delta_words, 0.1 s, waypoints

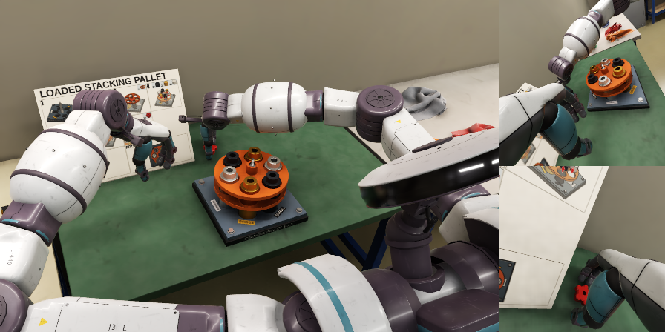R -67 894 1194, 0 100 0, -4 0 100, 60, tips 21 18 153, 33 98 154, 9 99 154. L -186 727 869, 1 100 0, -55 1 -83, 47, tips 22 -25 153, 34 -91 154, 9 -92 155. Base. Camera 921, 5 63 78, 100 -8 0

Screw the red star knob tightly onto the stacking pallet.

R down 2 tipaway 0 open 1t500500500i500500500m500500500 L up 1 tipaway 0 open 1t500501500i500500500m500500500 B500500500
